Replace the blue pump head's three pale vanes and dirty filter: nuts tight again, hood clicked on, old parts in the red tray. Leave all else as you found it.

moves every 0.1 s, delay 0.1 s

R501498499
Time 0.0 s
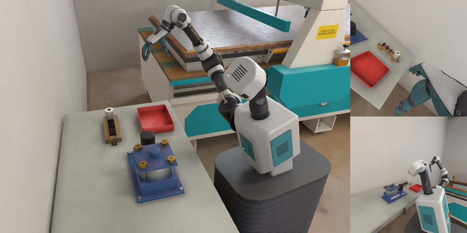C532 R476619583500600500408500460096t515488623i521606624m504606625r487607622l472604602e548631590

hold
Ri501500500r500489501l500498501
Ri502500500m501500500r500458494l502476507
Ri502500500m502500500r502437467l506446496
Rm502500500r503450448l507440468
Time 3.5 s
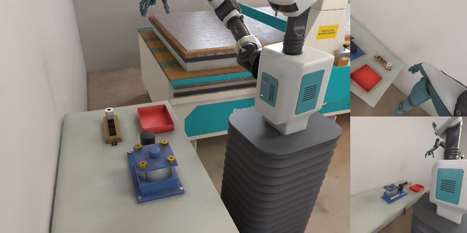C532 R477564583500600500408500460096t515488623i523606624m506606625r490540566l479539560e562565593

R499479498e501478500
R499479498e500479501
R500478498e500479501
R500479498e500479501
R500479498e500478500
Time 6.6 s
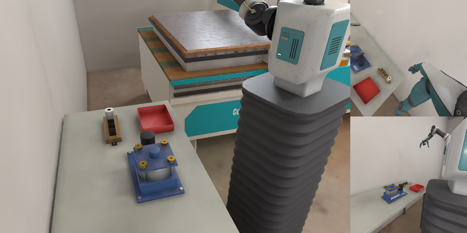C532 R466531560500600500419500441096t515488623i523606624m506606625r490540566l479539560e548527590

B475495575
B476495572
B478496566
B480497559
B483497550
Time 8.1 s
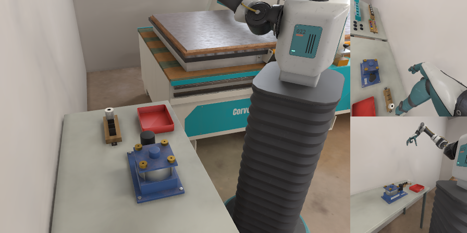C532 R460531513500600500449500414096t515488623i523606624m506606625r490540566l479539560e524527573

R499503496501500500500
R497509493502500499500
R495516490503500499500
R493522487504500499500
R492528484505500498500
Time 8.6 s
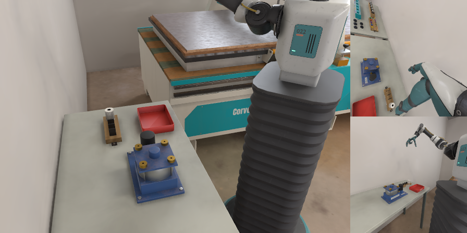C532 R458535511501600502449503414096t515488623i523606624m506606625r490540566l479539560e522530572

R492534481505500498500
R493539479506500499500
R494543476506500499500
R496546474506500499500
R498549471506500500500
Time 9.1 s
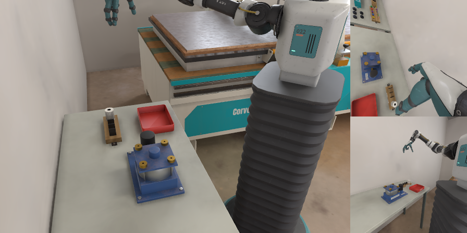C532 R454555502504599512449513415096t515488623i523606624m506606625r490540566l479539560e513542566

R501552469505499500500e485541482
R505551469504499501500e488544480
R509551467503499501500e491547480
R513550467503500502500
R517548466501500502500
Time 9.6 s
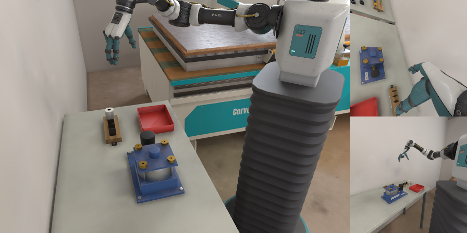C532 R455584486504598521450520416096t515488623i523606624m506606625r490540566l479539560e506564556

R521546466499500502500
R523542468498501502500
R525536471497502502500
R527532472496502502500
R528528475495502502500
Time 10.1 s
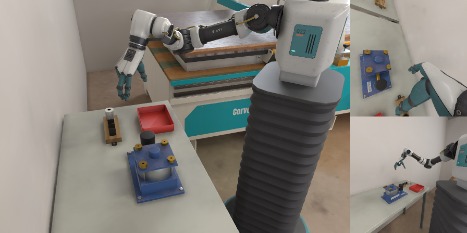C532 R467610468501598519447516417096t515488623i523606624m506606625r490540566l479539560e510595544

R528524477495503502500
R527519480495503501500
R526515482494504500500
R523512486494504500500
R521509488495504500500
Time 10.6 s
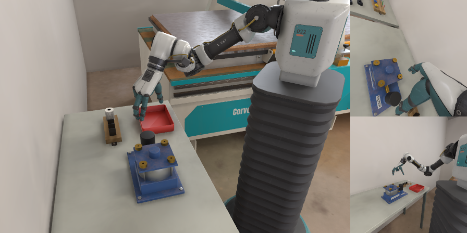C532 R480621457500600509443508418096t515488623i523606624m506606625r490540566l479539560e519611537

R518506490495504500500
R515504492496503500500
R512502495497502500500
R509501497498502500500
R505500498
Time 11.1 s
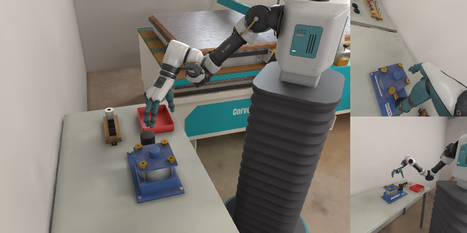C532 R488625452500600501437501422096t515488623i523606624m506606625r490540566l479539560e527621533

hold
hold
R501499499
hold
Rt500506501i500491501m500493500
Rt500512501i500485501m500488500
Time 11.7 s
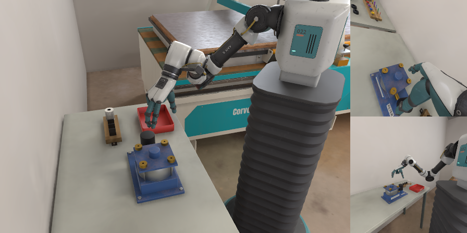C532 R489626452500600500437500423096t515488623i523605624m506606625r490540566l479539560e528622533

Rt500514501i501487500m500488500
Rt500513500i501489500m500488500
Rt500512500i500488500m500488500
Rt500513500i500487500m500488500
Rt500513500i500488500m500488500
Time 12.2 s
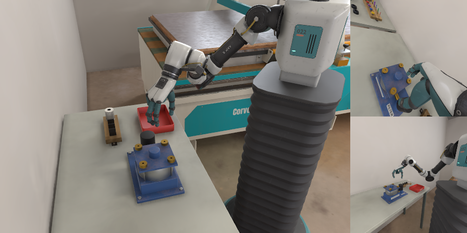C532 R489626452500600500437500423065t515507624i524585625m506588625r490540566l479539560e528622533

Rt500511500i500493500m500488500
Rt500509500i500495500m500493500
Rt500502500i500496500m500495500
Rt500503500m500497500
R502497499t501510498i499494499m500493498r500500499l500500499
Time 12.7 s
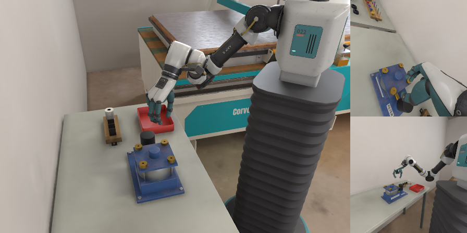C532 R489626452500600500437500423035t515522624i524572625m506573625r490540566l479539560e528622533

Rt500501500i500499500m500499500r500501500l501500500
R502498498t500499500i500501500r500500501
Rr500500501
hold
R502498500500501500500
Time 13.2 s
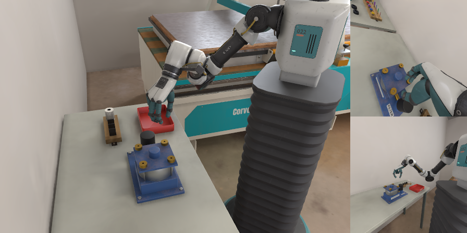C532 R490625452500600500437500423031t515524624i524570625m506570625r490540566l479539560e529622532

R501502500500505500500
R501509499500512500500
R501519498500522500500
R502527498500532501500
R502532499501537501500
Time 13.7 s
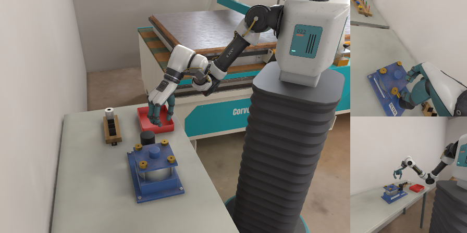C532 R489630452501600500424500436032t515524624i524570625m506570625r490540566l479539560e537629524

R502534500501539500500
R501530500501535501500
R501522500501527501500
R501515500500517501500
R501512501
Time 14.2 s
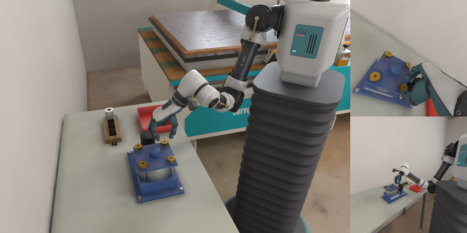C532 R490646451500600500400500493032t515524624i524570625m506570625r490540566l479539560e559637507

R501510501
R501508500t500501500i500499500m500499500
R502505499t500505500i500490500m500490500
R502502500m500495500
R501500500t500504500i500495500m500494500
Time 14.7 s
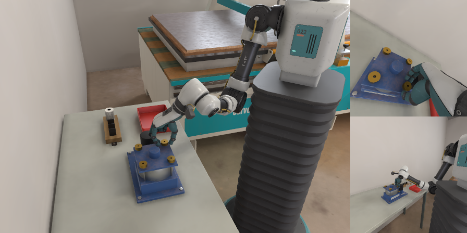C532 R490652451500600500400500499027t515525624i524567625m506568626r490540566l479539560e561638507

Rt500503500m500500499
Rt500506499i499496499m500496499r500500499
Rt502519494i498490497m500490496r500500497l500500498
Rt502523492i498488496m500488495l500500497
R501499500500486500500m499488495r500500497
R501499500500463500500t502523492i498487496m499487495r500500497l501500497
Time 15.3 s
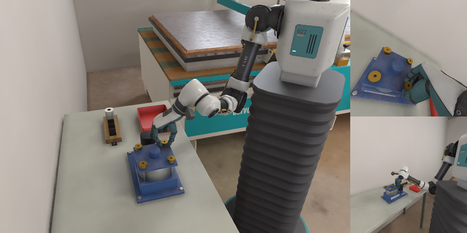C532 R490652451500600500400500491017t516530624i523560625m506563625r490540563l479539557e561639510

R501498500500450500500t502524491r500500497
R500498500500448500500t502528489i498486495m500486494r500500497l500500498
R500499500500448500500t502532486i498484493m500485493r500500497l500500498
R501499500500449500500t500532486l500500498
R501499499500449499500t499531487i497485494m499486494r500501497l500501498
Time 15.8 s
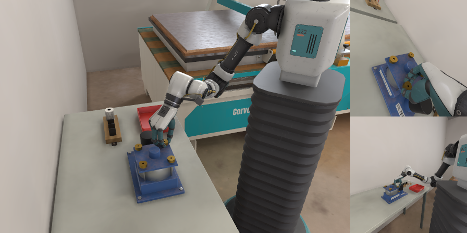C532 R490652452500600501441500420016t518530624i524559625m507562625r491540559l479539554e545633533

R500499499499450499500t499530488i497486495m499486494l500501498
R500499499499451499500t499528488i497487495m499487494
R499499499499452500500t498527489i498488495m499488495r499501499l500501499
R499499499500452500500t498525491i497488496m499489496
R499499499500449500500t497524491i498489496m500490496r499502499l500501499
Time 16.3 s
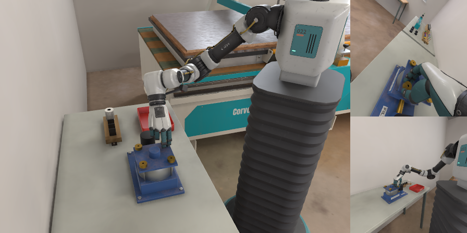C532 R490652452500600500527500404016t518530624i524560625m506562625r490541557l478541551e525617540

R499499498500446500500t497523492
R499498497500460499500t498511497i499494498m500495498r500501500
R500498497500481499500t500499500i499500500m499500500r500499501l500499501
R500499498500510500500t500498500i500502500m499502500
R500499499500536501500t499496500i500504500m499504500r500499500
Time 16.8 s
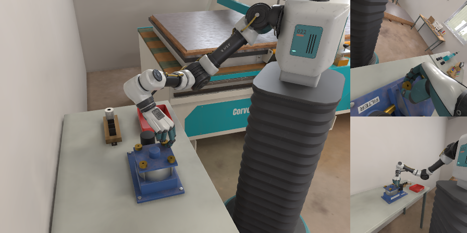C532 R490652452500600500579500438020t519527624i524561626m506563625r490542557l478541551e522617520

R500499500500549500500t497496500i500507500m500507500r500500502l501500502
R501498500500550500500t497496500i499507500m501505500r500500504l501498503
R502498499500549500500t498499500i499506500m501502500r500499503l501499505
R502499499500549500500t499501500i500502500r500499506
R502499499500549501500i500499500l500500502
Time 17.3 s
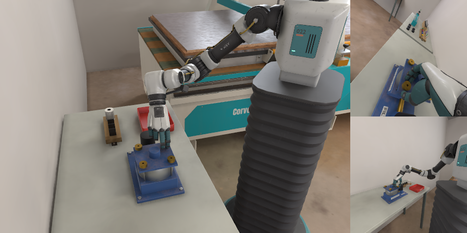C532 R490652452500600501504501400031t516523624i524570626m506569625r490541561l479539556e526618541

R502499499500549501500t499501500r500500504l500500502
R501499499500551501500
R500499499500551500500l500500502
R500499499501551500500r500500501
R501500499501552500500l501500501
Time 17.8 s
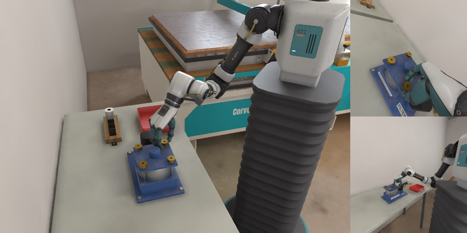C532 R490652452501600499422500438029t515524624i524569626m506568625r490540566l478539559e546634532

R502500499501555500500t500501500i500498500m500499500
R502500499502556500500t500505500i500494500m500495500
R502499499502555500500
R502498499502541500500t500504500i500494500m500495500
R502498499501519500500t501501500i500499500m500499500
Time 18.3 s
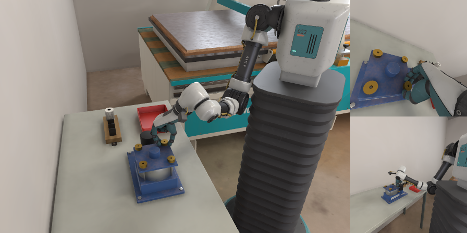C532 R490652451500600499405500531022t514527624i524564626m506565626r490540566l479539559e562637502

R502499500501491499500t502514496i499494498m500493497r500500498l500500499
R502499501501464499500t504527490i498488495m499487494r500500497l500500497
R502499501500448500500t503528489i498487495m499486493r500500497
R501498500500444500500t502525491i498489496m500487495r500500497l501500497
R500498500500445500500t501527490i498487496m500487495r500500497
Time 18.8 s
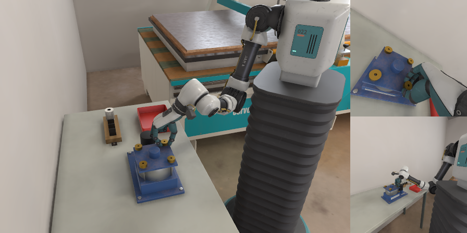C532 R490652452500600500401500485017t517530624i524561625m505563625r490540563l479539557e561638508

R500498499499447500500t500530488i498486495m500485494r500500497l501501498
R501498499499448500500t500532486i497485494r500500497l500500498
R500498499500449500500t500533486i497486495l500500498
R500498499500449500500t499532486m500486493r500501497l500500498
R500498499499450500500l500501498
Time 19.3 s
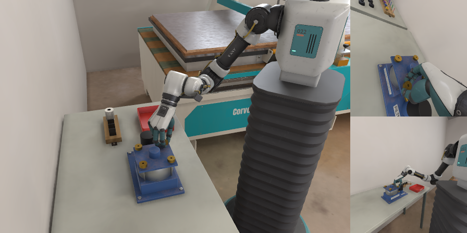C532 R490652452500600501457501410017t518530624i524561625m505562625r490540559l479540553e540629538

R500498498499451499500
R499498498500451499500r500501499l500501499
R499498498500451500500
R499498498499449500500
R499498497499446499500t498530488m500486494r499501499l500501500
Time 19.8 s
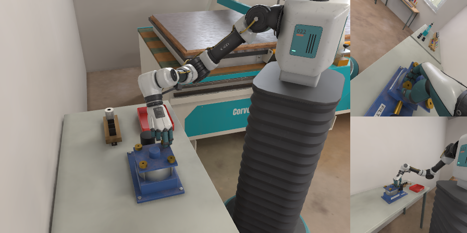C532 R490652452499600500553501415016t518530624i524561625m505562625r490542557l478541551e523617532

R500498497500459499500t498515496i499493498m500493498
Rt500499500i499500500m500501500r500499500l500499500
R500498497500511500500t500498500i500502500m500502500r501499501l500499500
R500498498500536500500t499497500i500504500m500505500
R501498500500548500500t498497499i500506499m500505500r500500502l500500501
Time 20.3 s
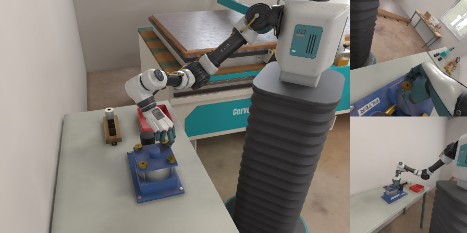C532 R490652451500600500570500428022t519527624i524564626m505564625r491541557l478541551e522617522

R502498501500550500500t497498500m501504500r499500504l501499503
R502498500500549500500t497499500i500503500r499499503
R502499499500549501500r500499506l501499505
R502499498500548501500
R501499499500549500500t500501500r500500504l500500504
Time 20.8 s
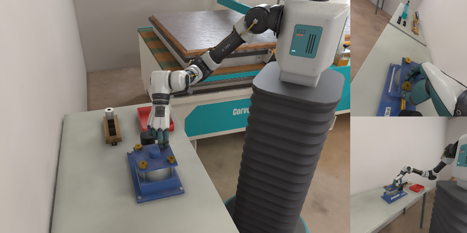C532 R490652452500600501485501401030t515524624i524569625m506569625r490540563l479539556e528619543

R500499499500551500500l500500502
R500500499500552501500l500500502
R501499499501551501500
R501500500502552500500
R501500500501555499500t500501500i500499500m500499500
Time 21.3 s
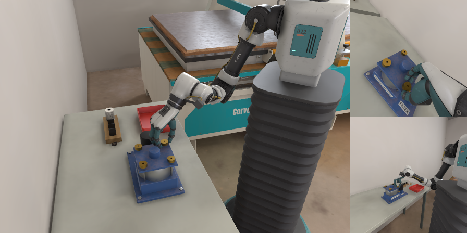C532 R490652452500600499412499453029t515525624i524569625m506569625r490540566l479539560e551637526

R502500499501556499500t500505500i500496500m500496500
R502499499502556500500i500496500
R502499499502542500500t500505500i500495500m500496500
Rt501500500i500495500m500496500
R502499500501490499500t501501500i499500500m500499500
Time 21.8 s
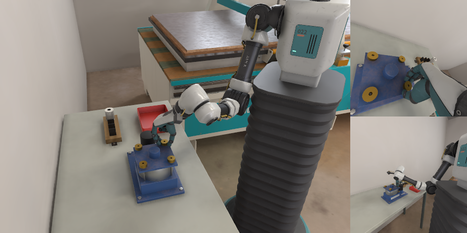C532 R490652451499600499408500539021t515528625i524563625m506565626r490540566l479539560e561636497

R502499501501464499500t501514496i499496498m500494497r500500499l500500499
R502499501500449500500t502527490i498490496m499489495r500500497l501500497
R501498500500445501500t502534486i498486495m499485493
R501498500500445501500r500500497l501500497
R500498500500447500500r500500497
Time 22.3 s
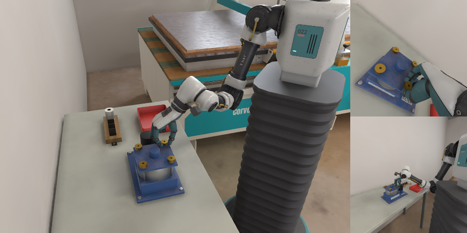C532 R490652451500600500410500456016t517531624i523561624m505563624r490540563l479539557e555638521

R499498500500448500500l500500498
R499498500500449500500t500532486i498487495r500500497l500500498
R499498499500450500500l500501498
R499498499499450499500r500501497l500501498
R498498499499451499500
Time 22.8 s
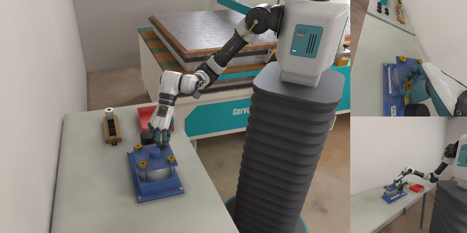C532 R491652452500600501474501403016t517531624i524561624m505563624r490540559l479540554e535625541

R498498498500451500500t499531487l500501498
R498498498500451500500
R498498497499449500500t498531487r500501499
R498498497499447499500t498530487i498488496m500487494l500501499
R499497496500459499500t498515495i499494498m500494497
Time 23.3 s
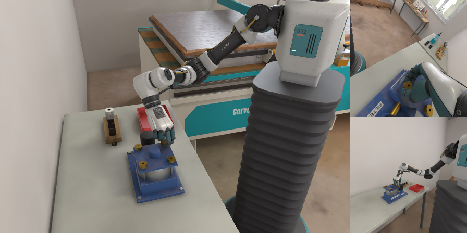C532 R490652453499600500561501421016t517531624i524561624m505563624r490541557l478541551e523617532

Rt500499500i499500500m500499500r500499501l500500501
Rt500498500i500502500m500502500l500499501
R500498498t499497500i500504500m500505500
Rt498498500
R501498499500500500500m500502500
